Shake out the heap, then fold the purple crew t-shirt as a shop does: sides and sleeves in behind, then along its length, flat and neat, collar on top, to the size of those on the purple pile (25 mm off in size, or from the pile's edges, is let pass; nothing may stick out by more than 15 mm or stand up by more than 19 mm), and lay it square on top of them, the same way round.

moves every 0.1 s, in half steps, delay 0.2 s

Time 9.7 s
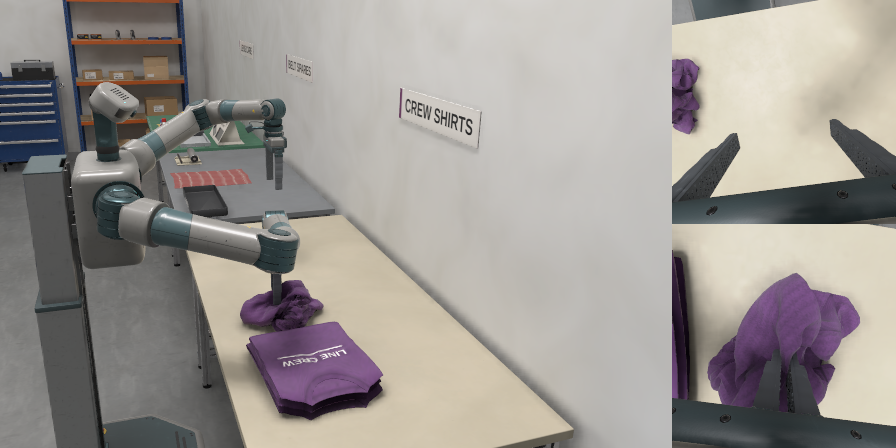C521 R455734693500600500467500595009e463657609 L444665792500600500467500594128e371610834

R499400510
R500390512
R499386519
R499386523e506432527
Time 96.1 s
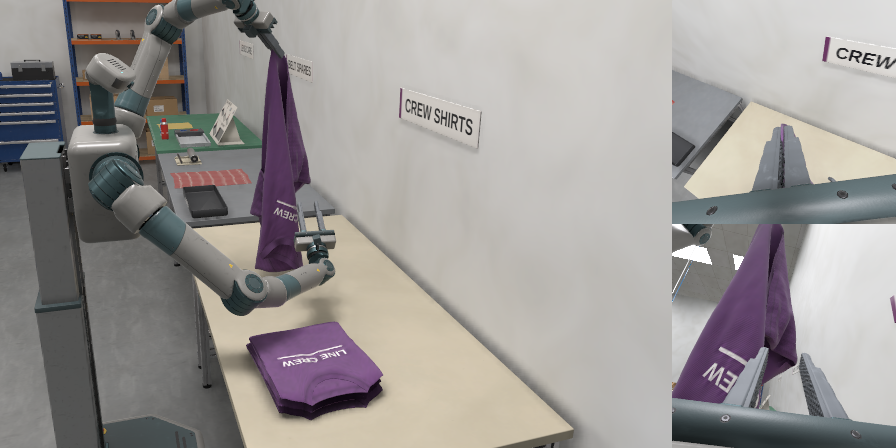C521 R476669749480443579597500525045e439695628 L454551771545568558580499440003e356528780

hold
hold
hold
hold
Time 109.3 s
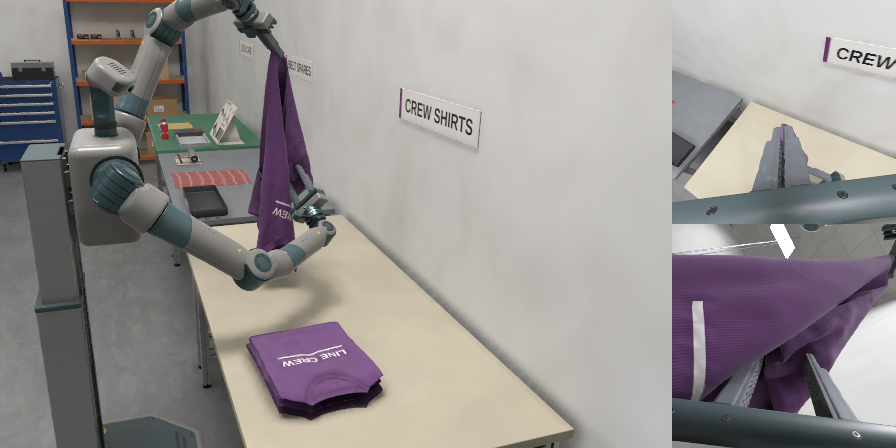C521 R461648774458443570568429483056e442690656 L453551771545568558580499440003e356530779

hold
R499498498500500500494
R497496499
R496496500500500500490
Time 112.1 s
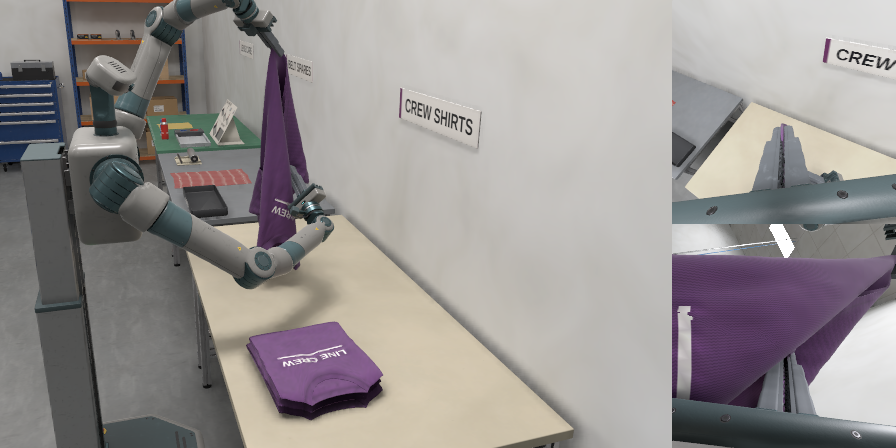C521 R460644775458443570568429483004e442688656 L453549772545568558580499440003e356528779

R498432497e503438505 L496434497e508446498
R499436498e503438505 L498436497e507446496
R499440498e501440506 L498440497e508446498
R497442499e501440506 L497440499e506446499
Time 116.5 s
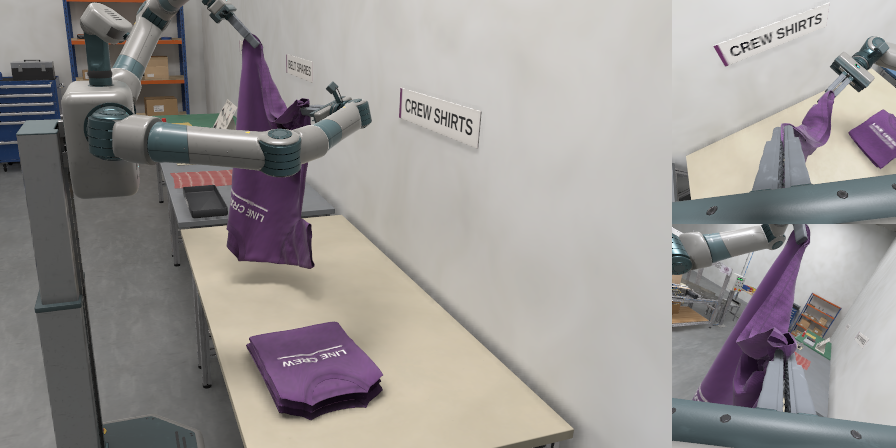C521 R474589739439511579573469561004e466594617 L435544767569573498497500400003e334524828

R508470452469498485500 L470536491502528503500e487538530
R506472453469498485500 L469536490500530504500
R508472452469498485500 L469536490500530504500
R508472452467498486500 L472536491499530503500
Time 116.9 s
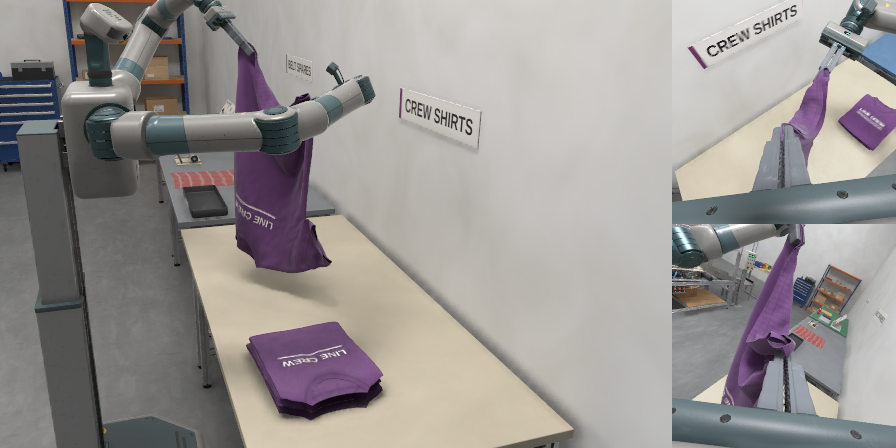C521 R476585731440530574570475567004e465580614 L431550766567573487481500402003e331531833

R508472452468498488500 L470538491501530502500
R507470450468498488500 L470536491501528502500
R507470450470498487500 L469536490501528502500
R506470449469498485500 L469536490499528503500
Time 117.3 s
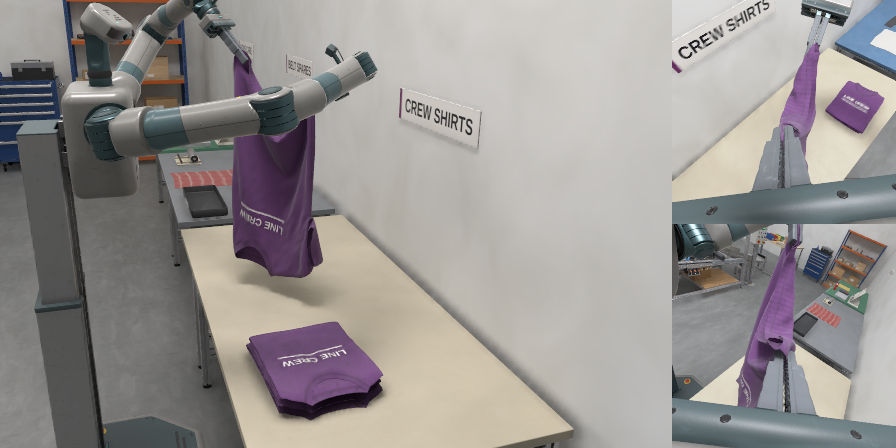C521 R478580724442547567568482571004e463569615 L426557765563574477465500406003e330538838

R508470448469498485500 L469536490500530504500
R509470449467500486500 L470536491500530504500
R508472452470500487500 L470534491502528503500
R507474455471498489500 L473534492501526502500
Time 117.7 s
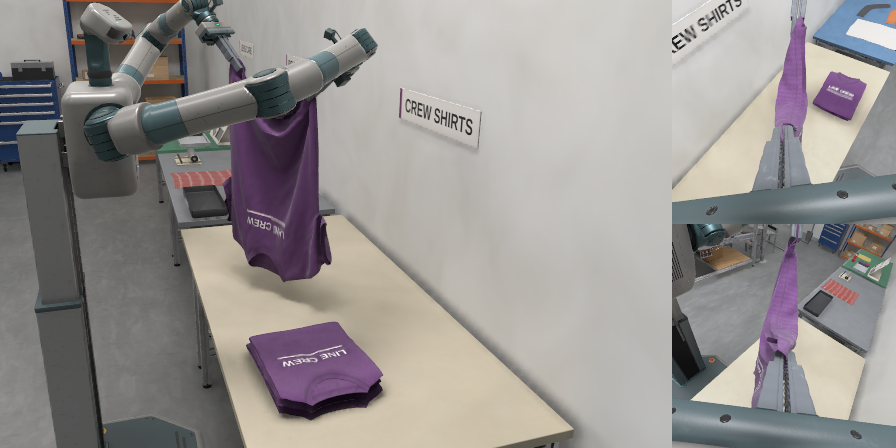C521 R479576716446561557566489574004e461559616 L422563764557575467451500413003e328545842

R505478460476498490500 L476526493501522502500e492522511
R503480469482498492500 L480520493501518502500
R500488479
R499492487494500497500 L493506495
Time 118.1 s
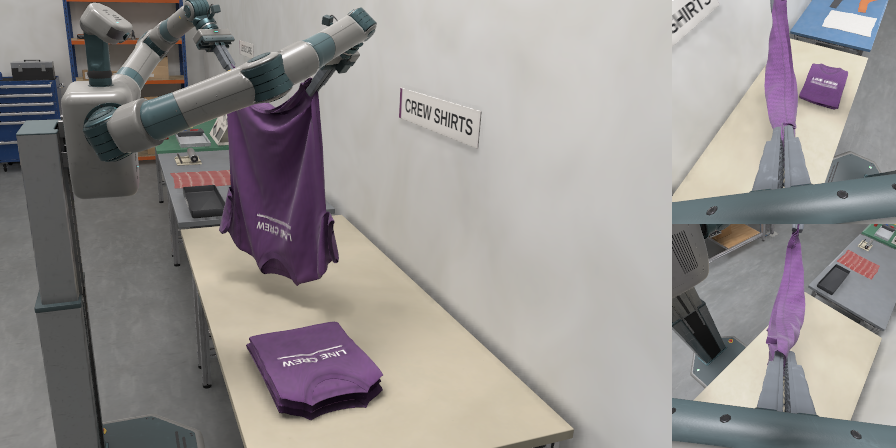C521 R481572709450573546566497575004e458551620 L418569763551576460438500421003e327550844

hold
L498500497
hold
hold
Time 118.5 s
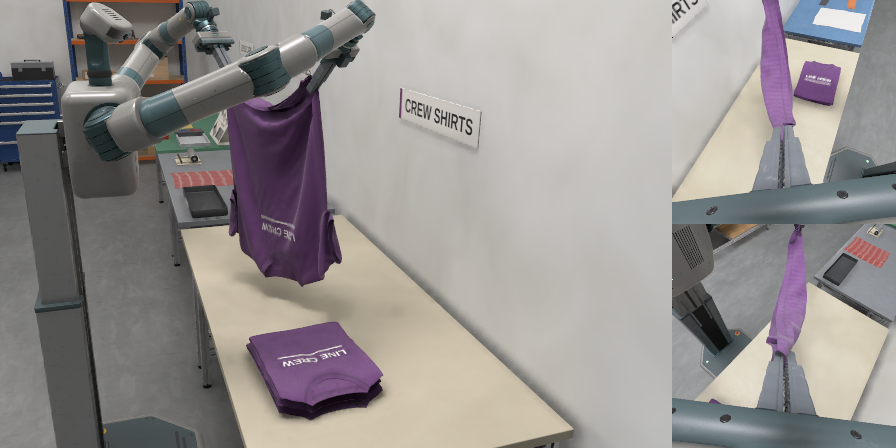C521 R481570707452577542565500576004e458548621 L416570763548577458434500424003e326551845

hold
hold
R497500495 L497496495
hold
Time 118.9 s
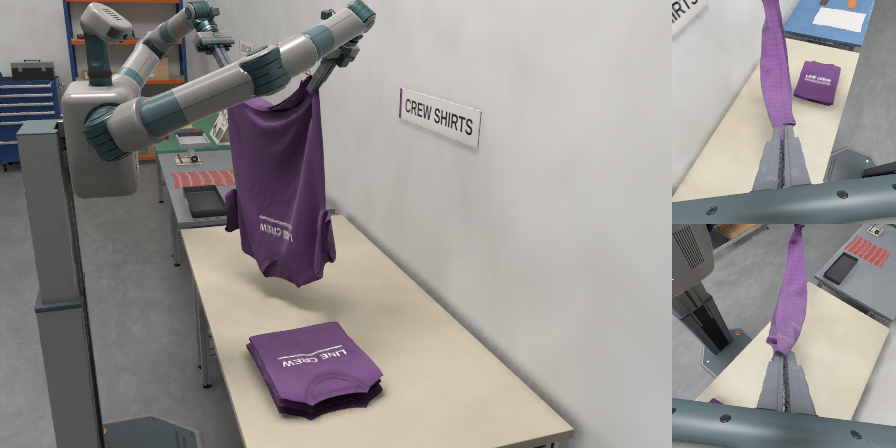C521 R481570707452577542565500576004e457548621 L416571763548577458434500424003e326551845

L499498494
L497498495
hold
hold
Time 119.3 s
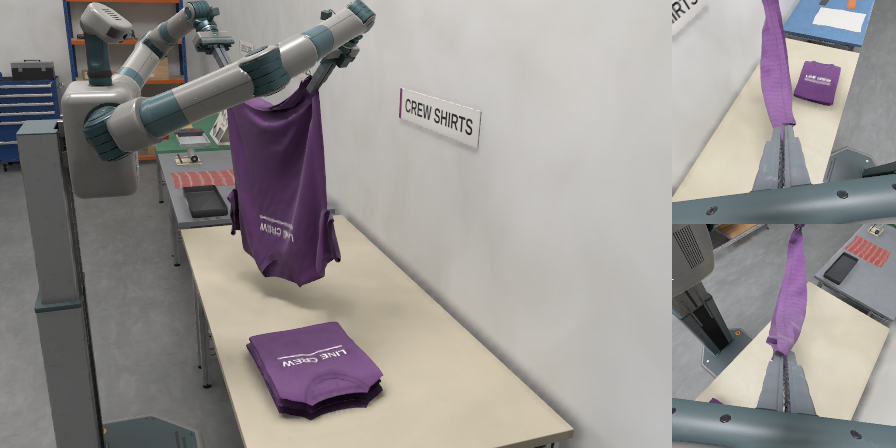C521 R481571707452577542565500576004e458548621 L416570763548577458435500424003e326551845

hold
R500498496 L495498498
R501498493 L492498502
R506498490 L486498508
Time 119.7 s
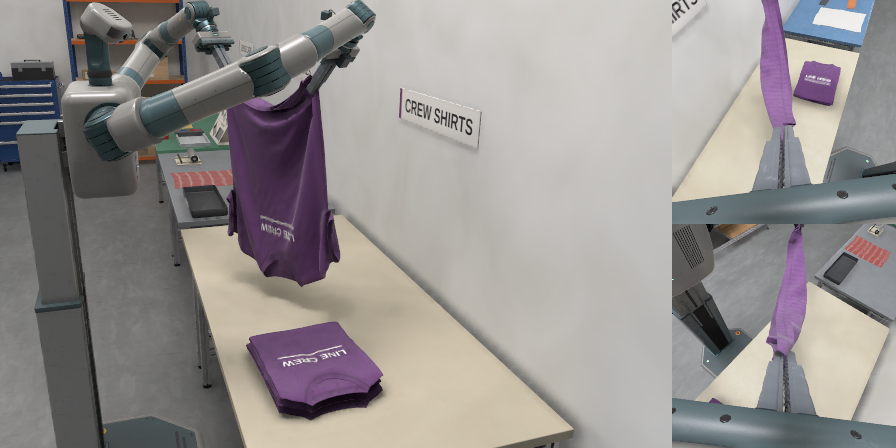C521 R481571707452577542565500576004e458548621 L416570762548577458435500424003e326551845

R508498486 L482498512
R510498485 L477498515
R512498484 L477498515
R512498484 L476498514
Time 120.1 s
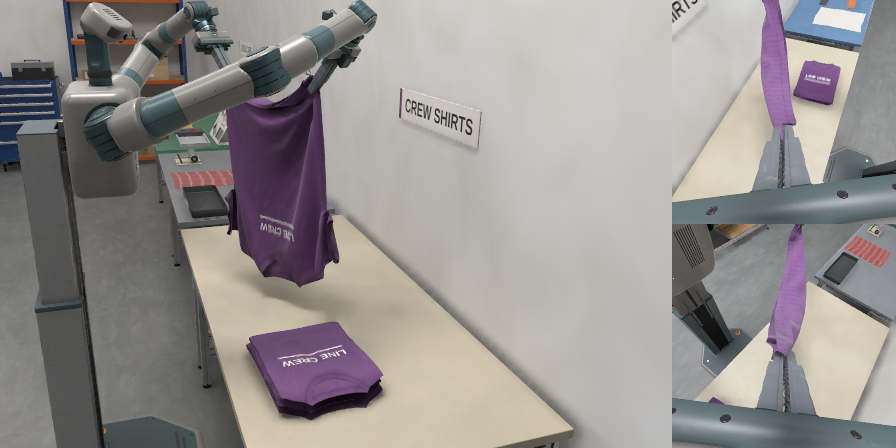C521 R482571706451577542565500576004e458548621 L415570764548577458435500424003e325552845

R512498484 L477496513
R510498485 L479498512
R507498487 L484498509
L490498506
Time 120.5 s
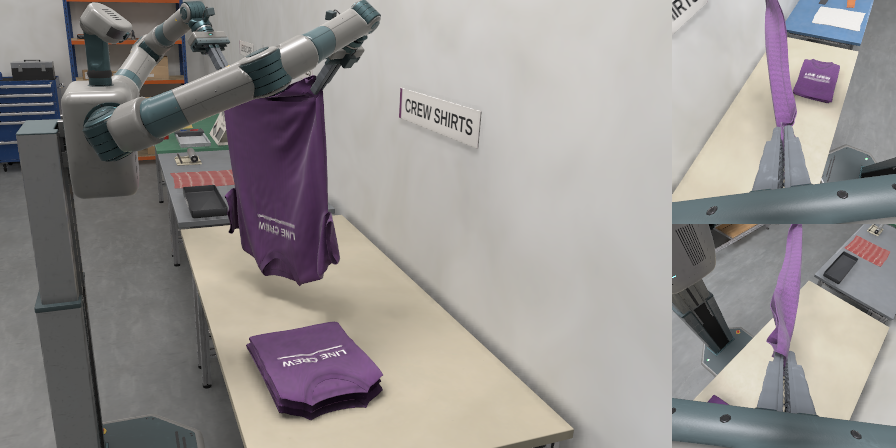C521 R485571704451577542565500576004e458549621 L411570767548576458435500424003e321555846

hold
hold
hold
hold
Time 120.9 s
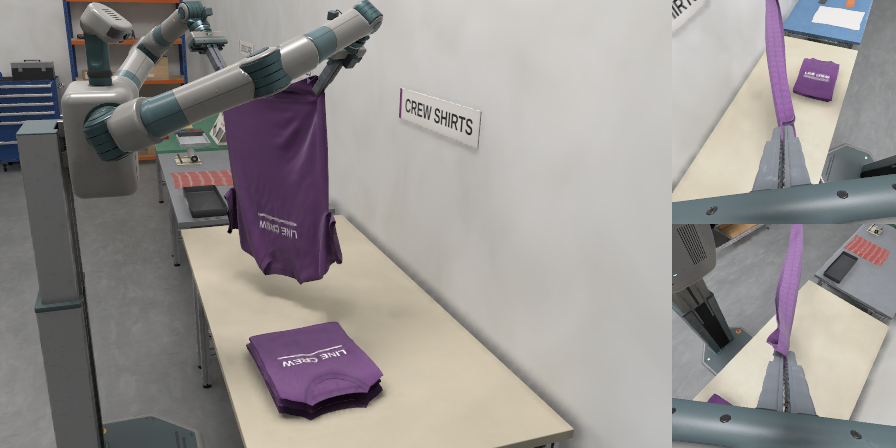C521 R486571703451577542565500576004e458549621 L410570768548576458434500424003e319556847

hold
hold
hold
hold
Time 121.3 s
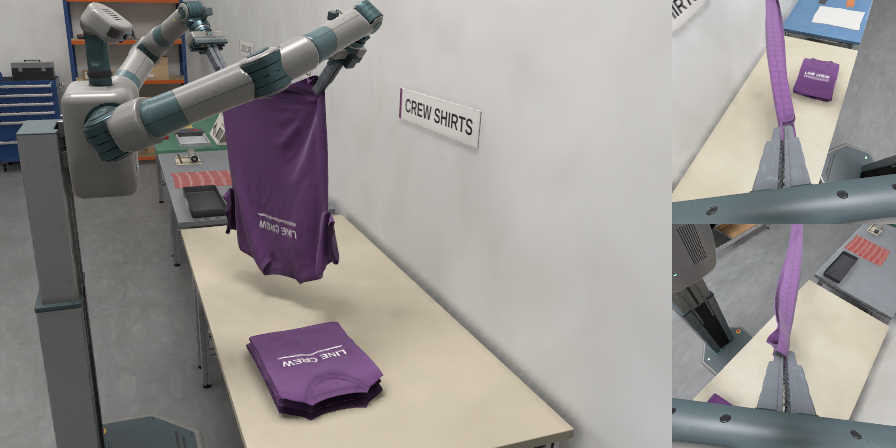C521 R486571703451577542565500576004e458549621 L410570768548577458434500424003e319556847

hold
hold
hold
hold
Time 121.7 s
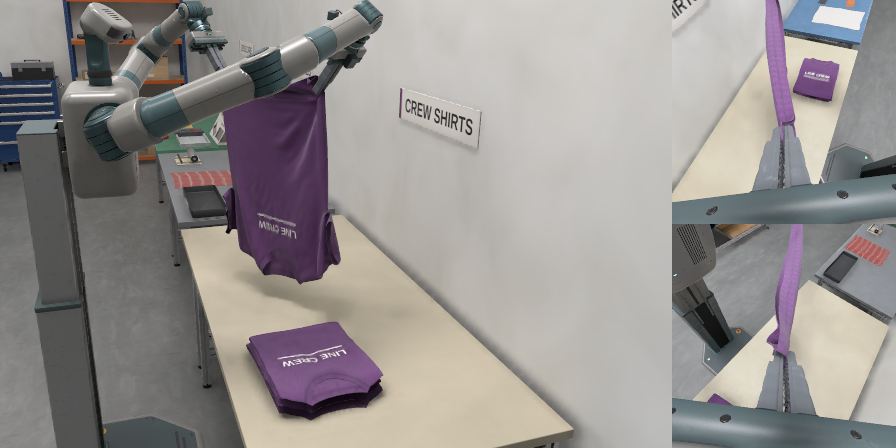C521 R486571703451577542565500576004e458549621 L410570768548577458434500424003e319556847

R498498497
hold
hold
hold
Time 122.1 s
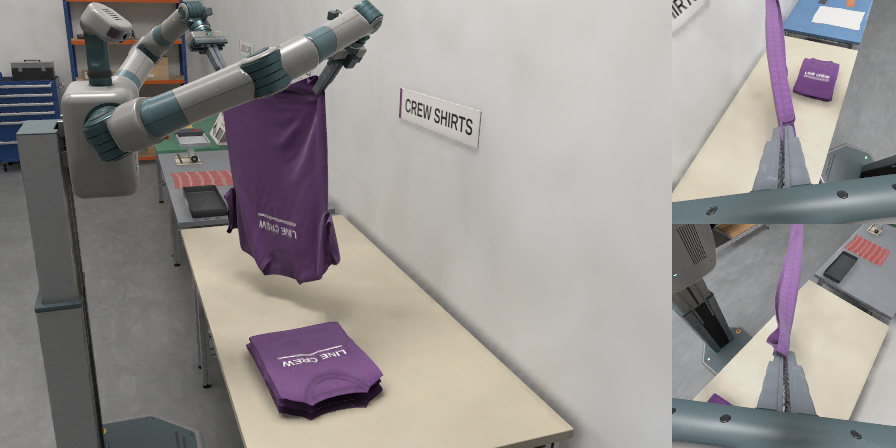C521 R486571703451577542565500576004e458549621 L410570768548577458434500424003e319556847

hold
hold
hold
hold
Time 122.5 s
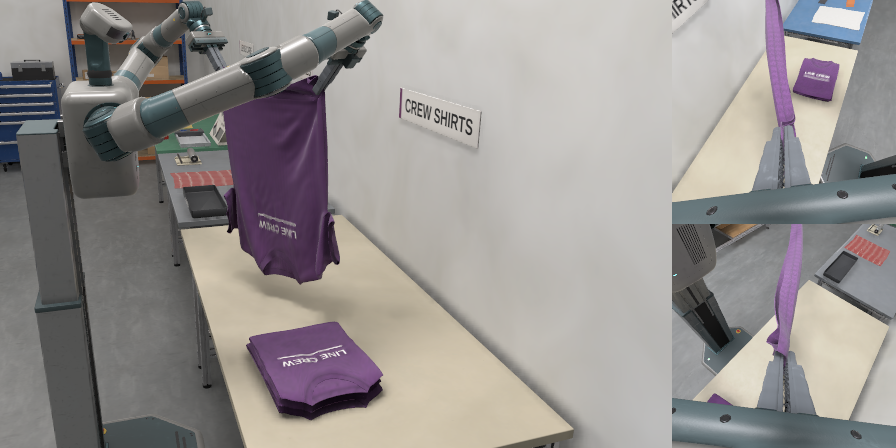C521 R486571703451577542565500576004e458549621 L410570768548577458434500424003e319556847

hold
hold
hold
hold
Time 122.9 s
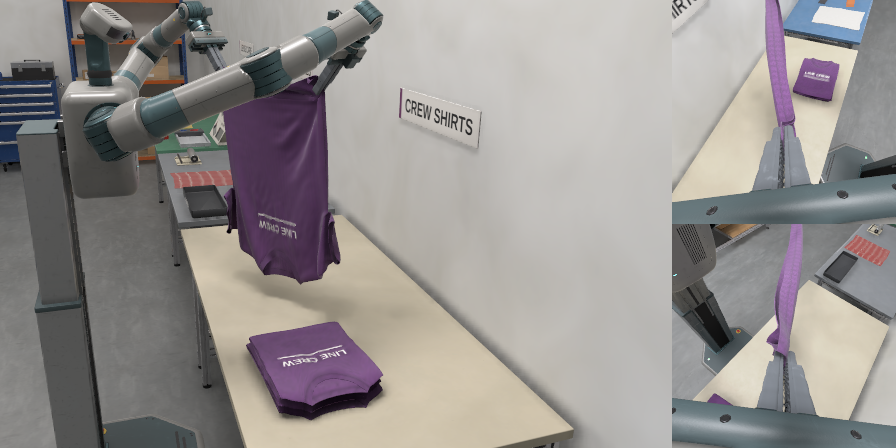C521 R486571703451577542565500576004e458549622 L410570768548577458434500424003e319556847

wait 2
R469484469e491490464 L473482464
R449468450e484482438 L459468443
R466456468 L477456463
R506458510 L513460507
R550504561 L554504559
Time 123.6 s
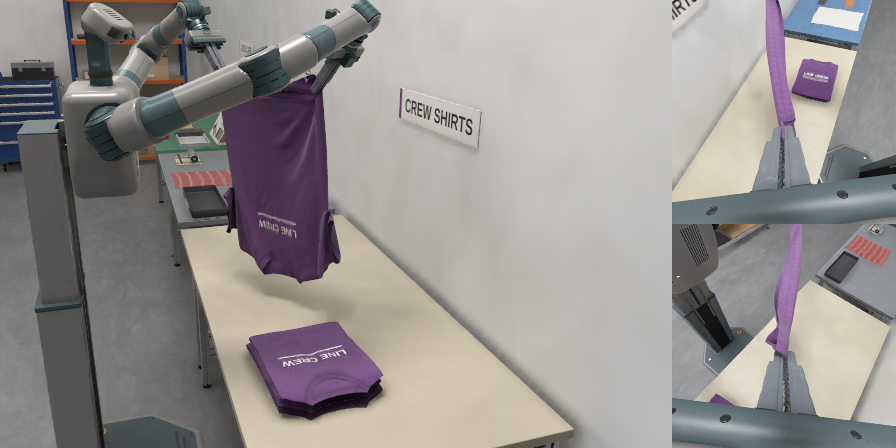C521 R483569701451577542565500576004e457548617 L408569765548576457435499424003e319554846

R568552586 L571552586e510538513
R532552544 L532550546
R476510477 L476512477
R423464410e482482368 L421466411
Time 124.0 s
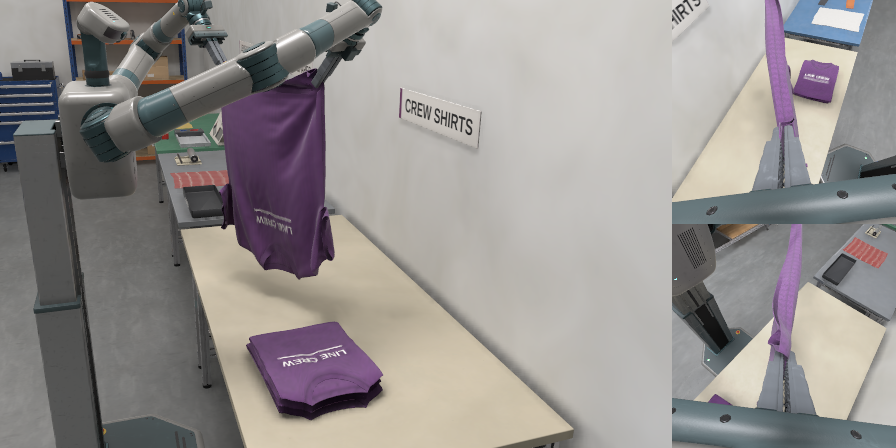C521 R487567705451576542565500576004e458547628 L412567769548577458434500425003e322555846

R419444401 L420446402
R467448452 L468450458
R528480530 L531484535
R578538594 L580540598
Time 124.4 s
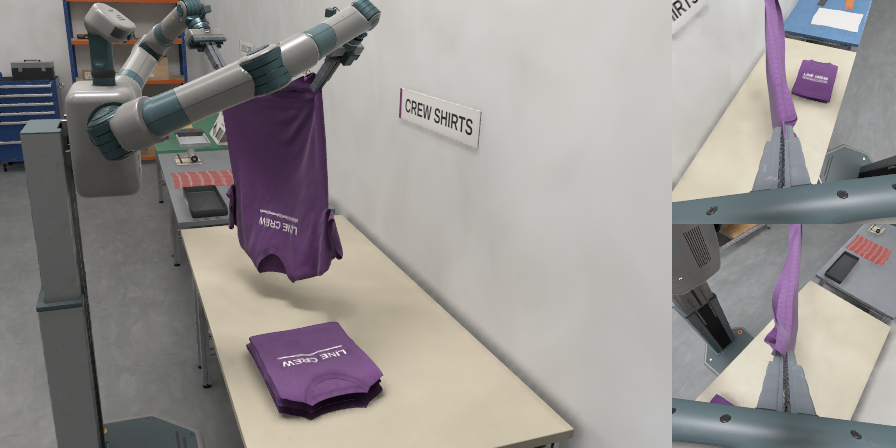C521 R482568700452577542565500576004e456547615 L407567764549576458435500424003e320552845

R569564592 L572566593e504544516
R513540527 L515540526e492518507
R447488442 L448490444e485482494
R405448383e477478355 L404450389e488458486
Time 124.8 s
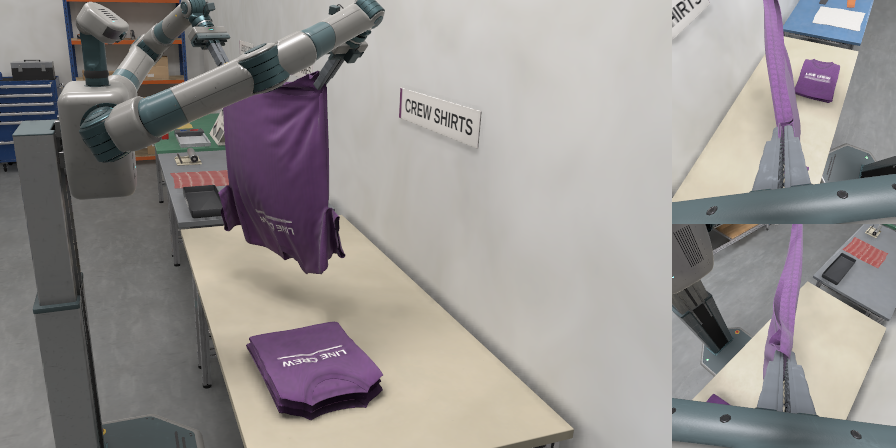C521 R489569707451576542565500576004e458548631 L414569771548577457434499425003e322556846

R431440405e481474426 L432442414
R491454480e495478537 L493456488
R553504562 L555506566
R582558606 L585562608
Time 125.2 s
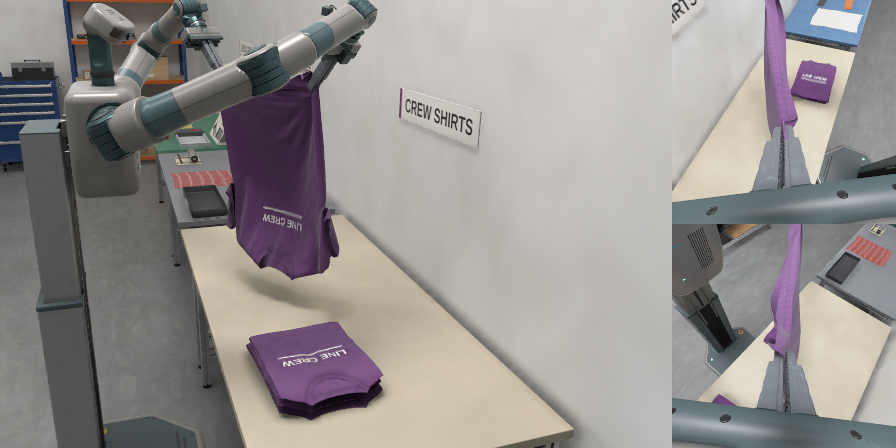C521 R480566697452577542565499576004e456547613 L405566761549576458435500424003e320551845

R547568568 L548570570
R484534488 L483536491
R434492418 L431494422e484484495
R418474390 L415476396e486474492
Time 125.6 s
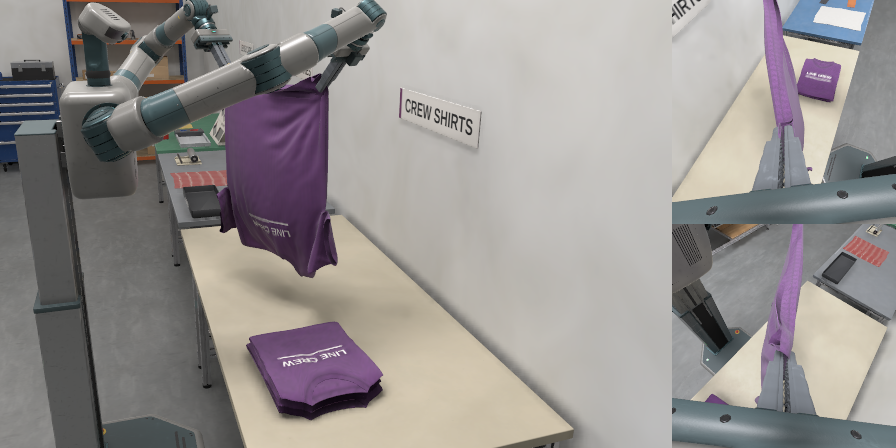C521 R489571709451576541565501576004e458549631 L415571773548577457435498424003e322556846

R431478405 L432482414
R459492447 L460496453
R482502485 L486506487
R497504502
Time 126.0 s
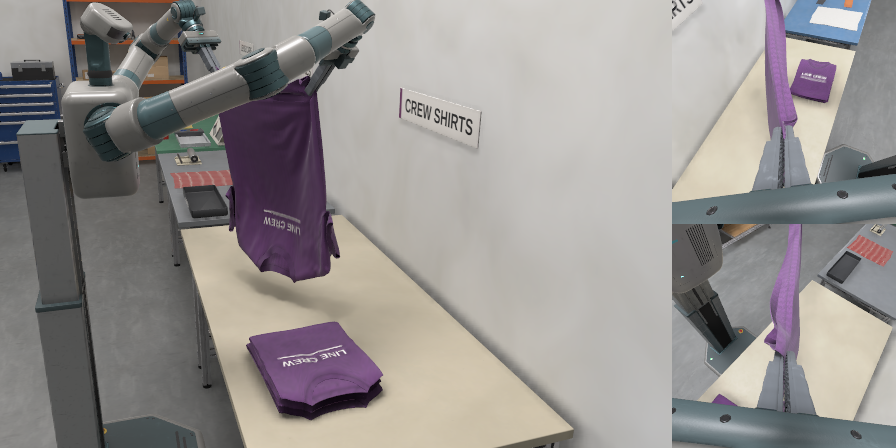C521 R479570696452577542565499576004e456549611 L404569759549577458435501424003e319553846

hold
hold
hold
hold
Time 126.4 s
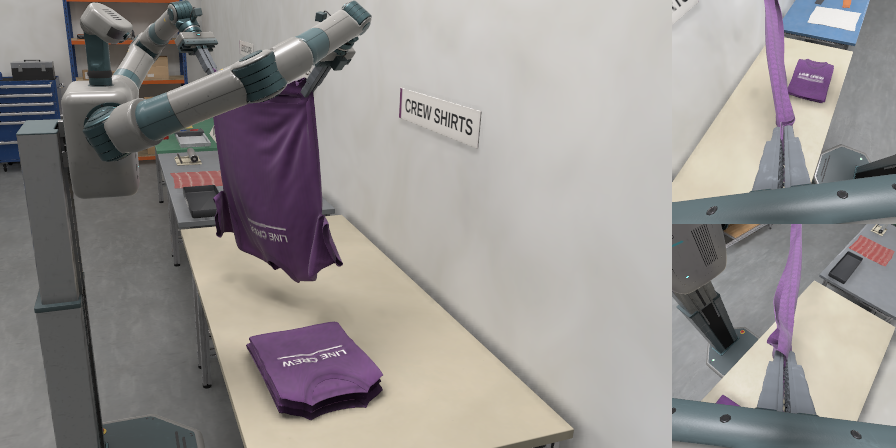C521 R478572695451577542565500576004e456550607 L404571759548577458435499424003e319552845

R495496491
hold
hold
R505500504 L503500505
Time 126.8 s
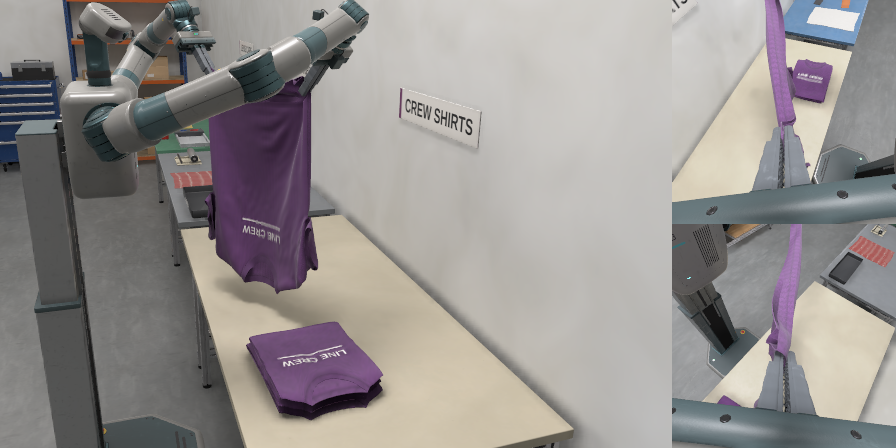C521 R476570693452577542565499576004e455550606 L402570757549577458434500424003e319552845

L501498502
hold
hold
R497498495
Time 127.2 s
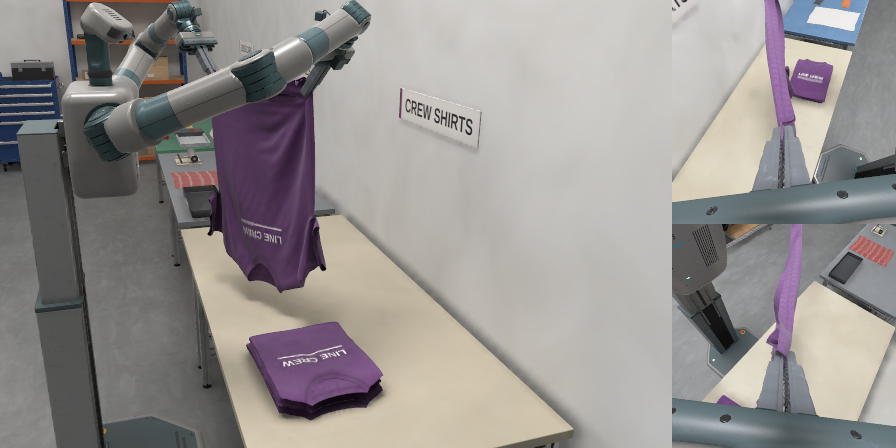C521 R478571694451577542565500576004e456550607 L403571758548577458434499424003e319553845

hold
hold
hold
hold
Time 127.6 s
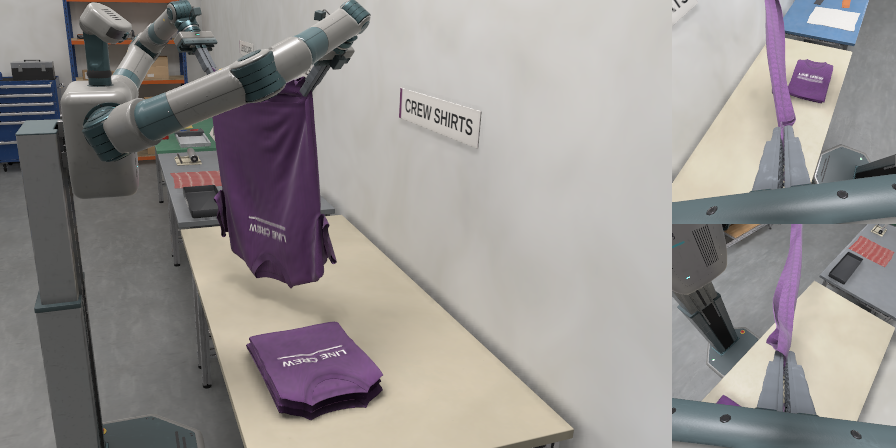C521 R477571694452577542565500576004e456550607 L403570758548577458434500424003e319552845

hold
hold
hold
hold
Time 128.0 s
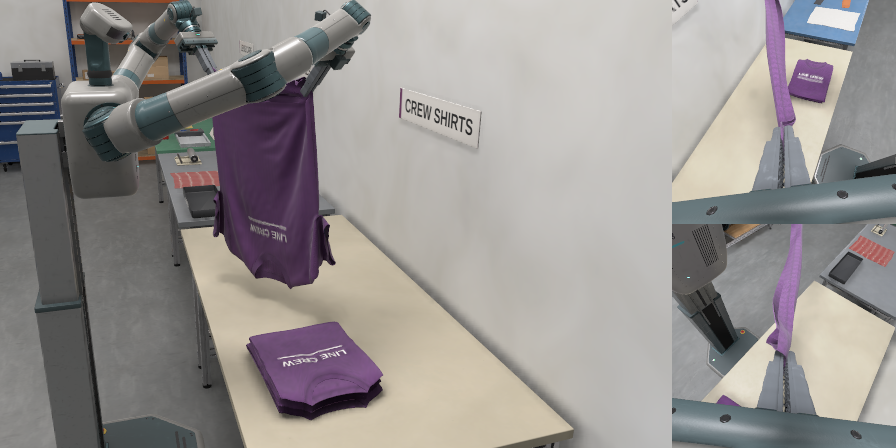C521 R478571694451577542565500576004e456550607 L403571758548577458434500424003e319552845

hold
hold
hold
hold
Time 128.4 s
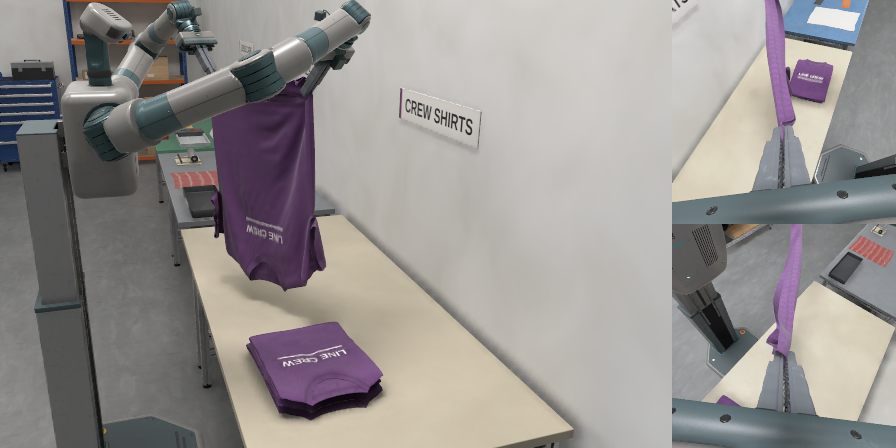C521 R478571694451577542565500576004e456550607 L403570758548577458434500424003e319552845

hold
hold
hold
hold
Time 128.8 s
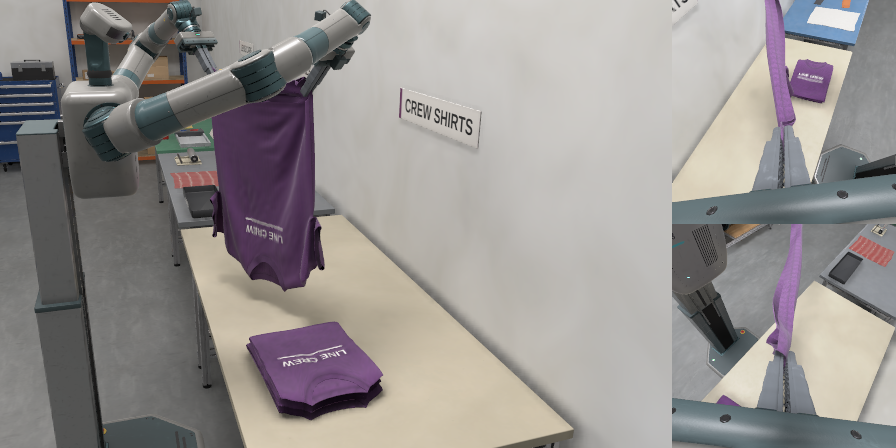C521 R478571694451577542565500576004e456550607 L403570758548577458434500424003e319552845

hold
hold
hold
hold
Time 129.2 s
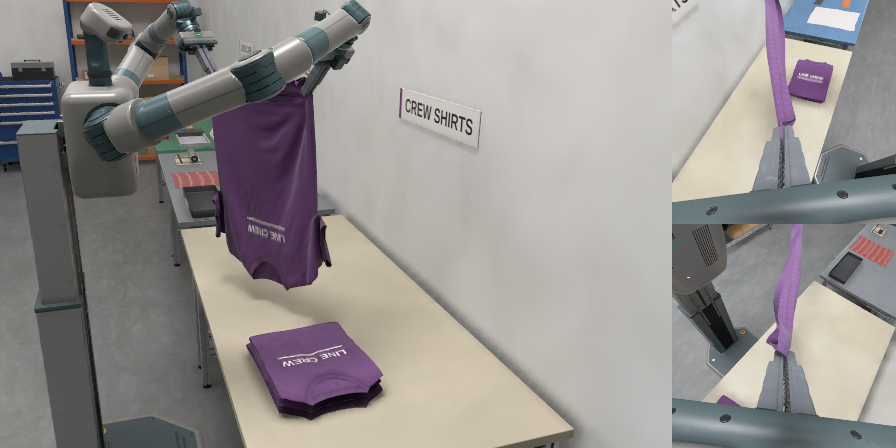C521 R478571694451577542565500576004e456550607 L403570758548577458434500424003e319552845

hold
hold
hold
hold
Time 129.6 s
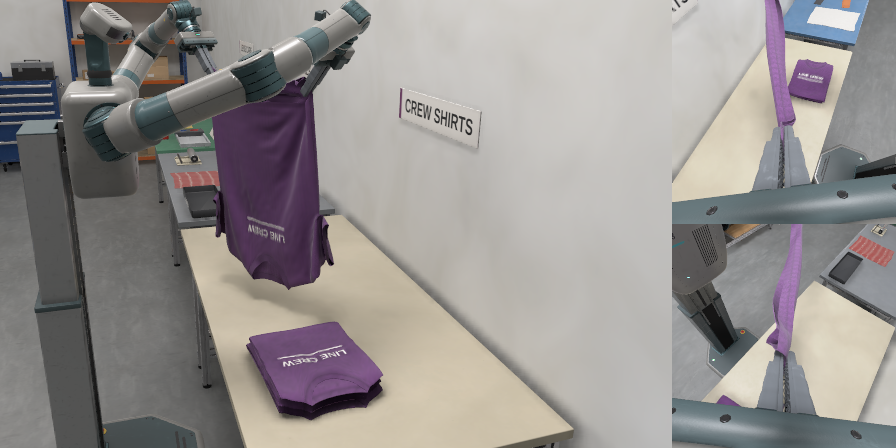C521 R478571694451577542565500576004e456550607 L403570758548577458434500424003e319552845

R497498495
R497498490 L499498494 B500500502
R497498486500502500500e496496493 L501498490500502500500 B501501504
R497498479 L504498486500504500500 B501501507
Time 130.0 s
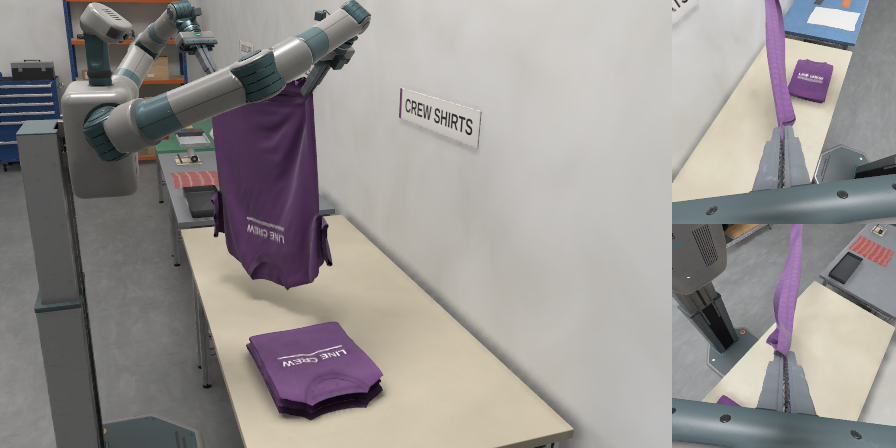C521 R478571694451577542565500576004e456550607 L403570758548577458434500424003e319552845

R498498471500504500500 L505498484 B501501509
R497498465500506500500 L507500480500506500500 B502501511
R496498456500508500500 L509498475500506500500 B502502513
R498498451500508500500 L513498470500508500500 B502503515
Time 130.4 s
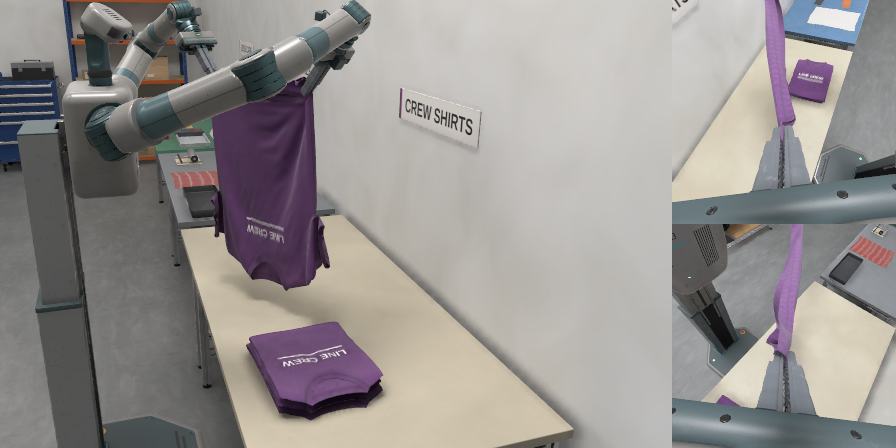C521 R477571695451576542565500576004e456549607 L403571759548577458435499424003e318552845

R498498446500508500500 L516498468500508500500 B502503516
R496496443500508500500 L516498466500510500500 B503503518
R495498437499508498500 L516498463500510500500 B503503520
R496498431499510498500 L519498460500510500500e539476488 B503503521
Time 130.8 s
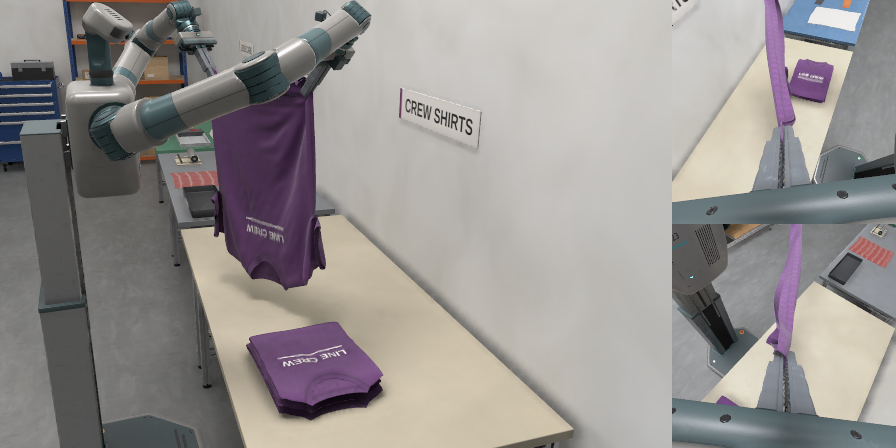C521 R478571695451576542565500576004e458550606 L403570759548577458435499424003e316549845

R496498427500510500500e478506436 L520498457500510500500e541474487 B503503522
R494496423500512500500 L520498454500512500500e543474487 B504504523
R495496421500512500500 L521496452500512500500 B504504524
R495498421498512501500 L524498452500512500500 B504504524
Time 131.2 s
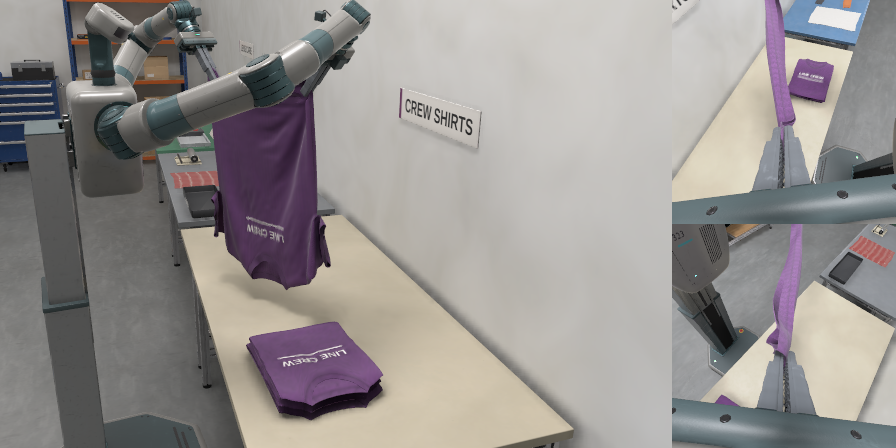C521 R478571695452577542565499576004e461552605 L403571759548577458435499424003e313546845

R496498420498512501500 L524498452500514500500 B503504525
R495498418498512501500 L526498451499514498500 B504504526
R494498416500512500500 L523498451499514498500 B504504526
R493498417500512500500 L523498451499512498500 B504504525
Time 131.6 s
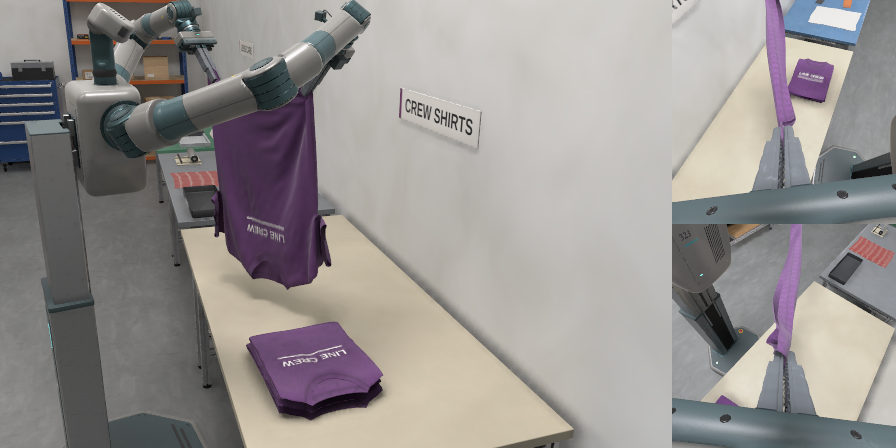C521 R478571695451576542565500576004e463554605 L403570759548577458435499424003e311541844

R494498419500512500500 L524498452500512500500 B503504524
R494498419499512498500 L522498453500512500500 B504503524
R495498421497512499500e473516439 L522498453500512500500e550482486 B504503524
R495498425498512501500e472514442 L520498454500512500500 B503504523
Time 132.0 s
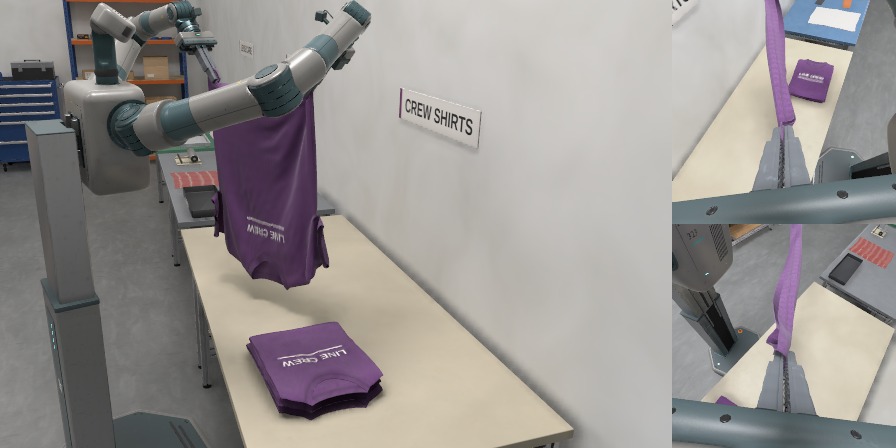C521 R478571695451576542565500576004e465558605 L403571759548577458435499424003e309539844

R495498429498510501500 L521500459500512500500 B503504522
R493496433500510500500 L515498462500512500500 B503503520
R493496438500508500500 L515498464500510500500 B503503519
R496498443500508500500 L516498466500508500500 B502503517
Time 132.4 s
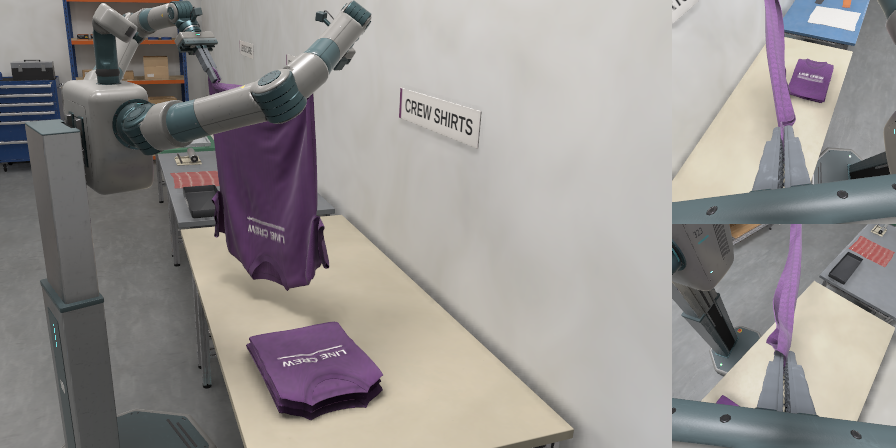C521 R478571695451576542565500576004e467561606 L403571759548577458435499424003e307535842

R496496447500508500500 L514498467502508499500 B502502516
R494496453499508498500 L510498474499508498500 B502502514
R495498459 L509498475 B502502512
R495498466498506501500 L506498483499506498500 B502502510
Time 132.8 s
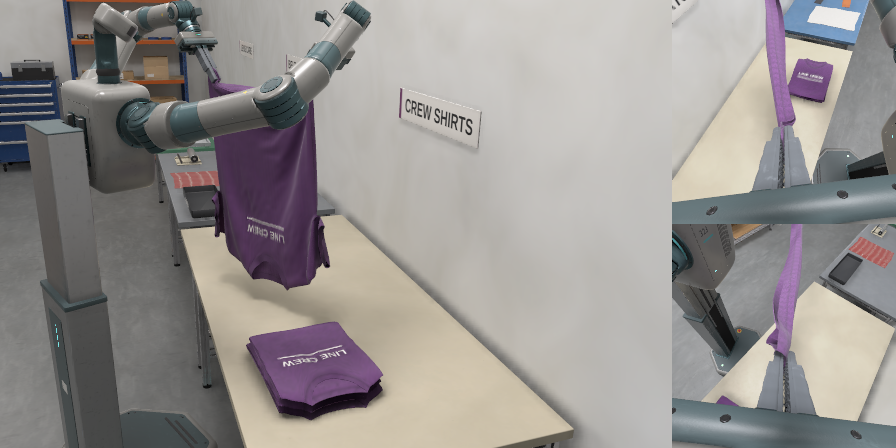C521 R478571695451576542565500576004e468564607 L403571759548577458435499424003e307533841

R495498475 L504498486 B501501508
R496496480 L501498490 B501501505
R497496486499502498500 L500498491500502500500 B500500503
hold
